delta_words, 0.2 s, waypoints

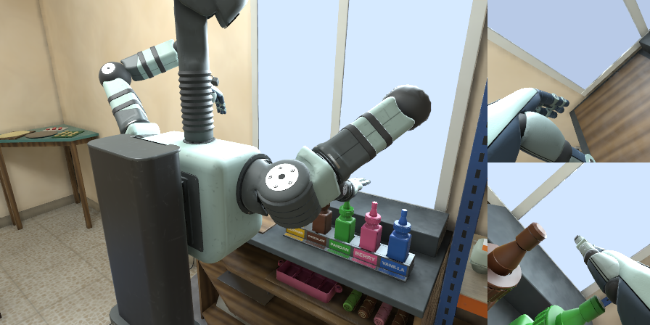R 326 443 904, 30 89 35, 57 -46 68, 25, tips 47 87 62, 22 121 82, 4 129 86, -15 122 82. L -106 198 1160, 0 100 0, -50 0 -87, 81, tips 13 10 103, 18 -89 104, 3 -89 105, -11 -90 102. Base. Camera 593, -1 32 95, 100 2 0

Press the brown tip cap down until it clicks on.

R right 1 down 1 away 1 close 1t500500500m500499500r500501499 L right 1 down 1 away 1 tipaway 0 B500500500
